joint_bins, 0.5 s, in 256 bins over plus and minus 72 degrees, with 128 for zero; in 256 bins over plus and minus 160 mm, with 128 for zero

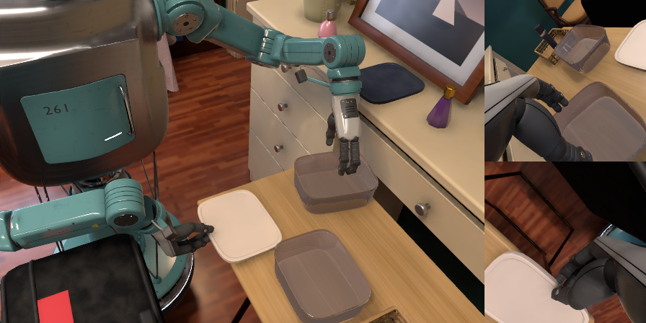R joints 54 6 -73 94 53 -69 161, 398 164 738, -6 94 -35, -1 -35 -94, 6, tips 15 36 124, 21 56 125, 4 58 124. L joints -9 50 42 117 69 -84 -14, 394 481 837, -5 1 -100, -97 24 5, 75, tips 15 -2 125, 21 -92 126, 4 -92 126. Torso joints 204. Camera 941 -29 1493, -65 33 -69, 44 90 1

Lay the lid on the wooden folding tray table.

127 129 128 129 127 128 128 29 127 113 133 128 138 131 128 133 129 128 127 127 128 127 129 127 199 128 128 128 128 128 128 128 128 128 128
